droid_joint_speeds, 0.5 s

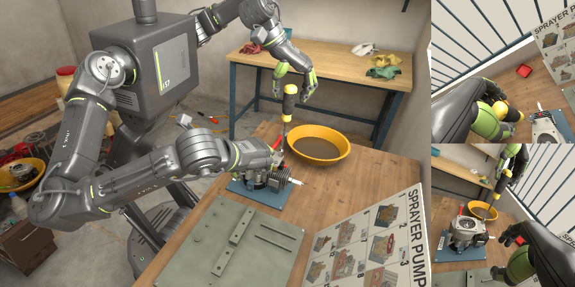R joints 37 55 -24 111 99 -70 -21, 435 -183 1041, -2 34 -94, 49 82 28, 46, tips 15 16 124, 24 77 126, 6 77 125, -10 40 66, -21 39 59. L joints 123 16 -101 105 85 -88 102, 458 11 1148, -1 0 -100, -96 -27 1, 46, tips 15 -16 124, 21 -77 126, 4 -77 125, -12 -78 122, -28 -80 109. Torso joints 453. Base. Camera 604 -639 1476, -40 70 -60, 87 48 -2

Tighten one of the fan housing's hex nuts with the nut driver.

[0.01, 0.00, 0.00, 0.00, -0.01, 0.00, 0.01, 0.51, 0.000, 0.000, 0.000, 0.000, 0.000, 0.000, 0.000, 0.000, 0.000, 0.000, 0.000, 0.000, 0.000, 0.000, 0.000, -0.04, -0.56, -0.19, -0.91, 0.69, -0.78, 1.36, 0.52, 0.000, 0.000, 0.000, 0.000, 0.000, 0.000, 0.000, 0.000, 0.000, 0.000, 0.000, 0.000, 0.000, 0.000, 0.000, -0.001, 0.000, 0.000, 0.000]
